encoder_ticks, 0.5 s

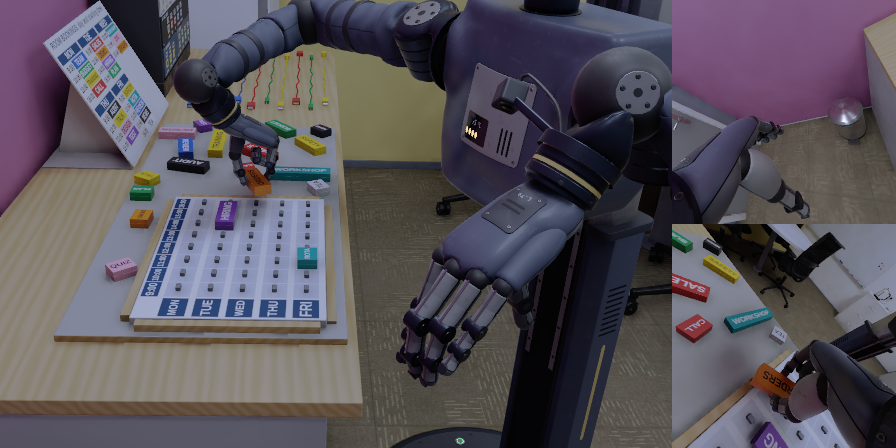R joints 59 82 -71 112 -77 111 37, 298 -421 79, 0 0 -100, -100 8 0, 15, tips 15 26 124, 15 68 125, 7 44 63, -10 41 57, -22 41 52. L joints 80 86 -54 126 81 -82 39, 440 360 276, 0 0 -100, -100 0 0, 96, tips 15 12 123, 21 -106 124, 4 -106 125, -13 -107 122, -28 -104 102. Torso joints 653. Base. Camera 790 743 638, -44 -77 -46, -88 48 3
2724,2980,1236,3320,1174,3315,2471,15,15,26,124,15,68,125,7,44,63,-10,41,57,-22,41,52,2953,3032,1429,3481,2969,1115,2495,96,15,12,123,21,-106,124,4,-106,125,-13,-107,122,-28,-104,102,653,0,0,2048

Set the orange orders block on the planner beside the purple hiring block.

2704,2976,1248,3287,1269,3205,2671,0,16,40,121,17,55,121,7,44,63,-11,42,56,-21,41,51,2953,3032,1429,3481,2969,1115,2495,96,15,12,123,21,-106,124,4,-106,125,-13,-107,122,-28,-104,102,653,0,0,2048
